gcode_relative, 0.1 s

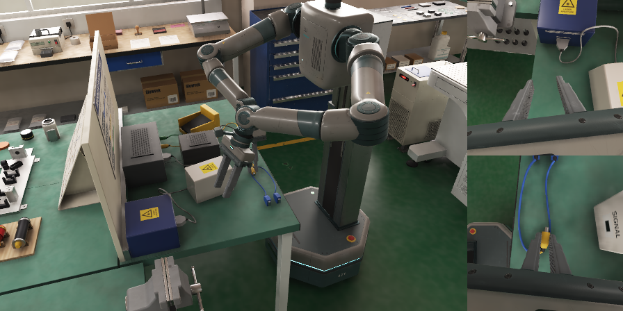R 458 149 19, 5 35 -94, 99 -14 0, 16. L 665 392 171, 42 7 -91, 17 -99 0, 49. Base. Camera 929 1294 968, -26 -77 -58, -94 35 -4

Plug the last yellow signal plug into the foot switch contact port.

T1 G91 G1 X0.9 Y-2.3 Z10.2 A0.0 B0.0 C0.0 S0.1
